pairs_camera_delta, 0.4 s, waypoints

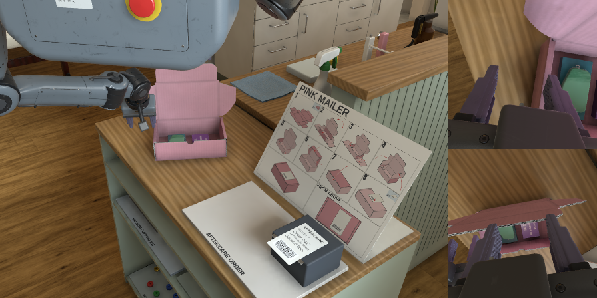R -78 -286 1332, -3 66 75, 99 -5 9, 56. L -252 -83 1363, -7 43 90, 99 -5 9, 56. Base. Camera 801, 1 -83 -56

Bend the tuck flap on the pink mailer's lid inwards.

R: position x=+0 y=-2 z=+5 rotation rx=-0.5 ry=+0.2 rz=+0.0 | L: position x=+3 y=+2 z=+2 rotation rx=+0.1 ry=+0.1 rz=-0.1 | base forward=+0 left=+0 turn_left=+0.0
